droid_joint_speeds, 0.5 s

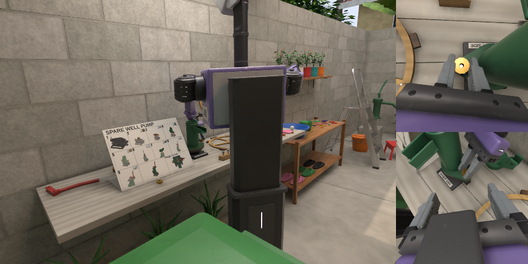R joints 102 38 56 103 -22 -32 -64, 484 -2 989, 0 77 -64, 100 0 0, 94. L joints 100 -12 -4 53 57 -101 51, 496 111 891, -59 -23 -77, -37 93 0, 27. Torso joints 822. Base. Camera -929 364 1282, 96 -16 -23, -17 -98 -5

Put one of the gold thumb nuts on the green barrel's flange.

[0.00, 0.00, 0.00, 0.00, 0.00, 0.00, 0.00, 0.00, -0.03, 0.01, 0.00, -0.03, 0.00, -0.01, 0.01, 0.87, 0.000, 0.000, 0.000, 0.000]
